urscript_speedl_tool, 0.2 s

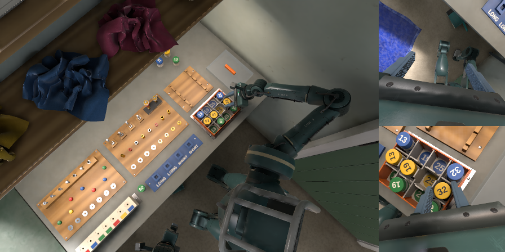R 185 1181 402, -55 84 0, -1 0 100, 40. L -83 1008 -216, 0 100 0, 38 -1 93, 110. Base. Camera 1239, 0 97 23, 100 0 0

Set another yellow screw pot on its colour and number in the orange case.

speedl(in_tool([0.000, 0.000, 0.000, 0.00, 0.00, 0.00]), a=5) # right
rq_move(151) # right
speedl(in_tool([0.000, 0.000, 0.000, 0.00, 0.00, 0.00]), a=5) # left
rq_move(0) # left
set_base([0.000, 0.000, 0.00])
